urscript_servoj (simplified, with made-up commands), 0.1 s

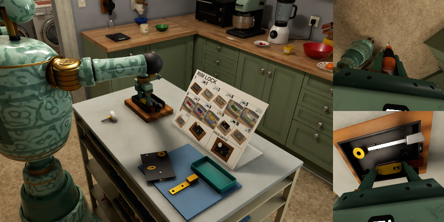R joints 98 50 -116 94 -111 78 -129, 484 -303 59, 1 1 -100, -49 -87 -1, 71. L joints -23 104 35 92 143 -117 144, 402 515 274, 0 -1 -100, 100 8 0, 28. Torso joints 388. Base. Camera -669 -955 797, 78 35 -52, 41 -91 0
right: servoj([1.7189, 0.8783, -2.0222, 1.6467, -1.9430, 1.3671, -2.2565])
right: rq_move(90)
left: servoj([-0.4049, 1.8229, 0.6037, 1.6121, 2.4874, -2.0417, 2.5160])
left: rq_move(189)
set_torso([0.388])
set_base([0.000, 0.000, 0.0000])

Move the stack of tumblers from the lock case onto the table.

right: servoj([1.7060, 0.8740, -2.0219, 1.6384, -1.9449, 1.3547, -2.2535])
left: servoj([-0.4040, 1.8230, 0.6036, 1.6125, 2.4882, -2.0427, 2.5169])
left: rq_move(255)
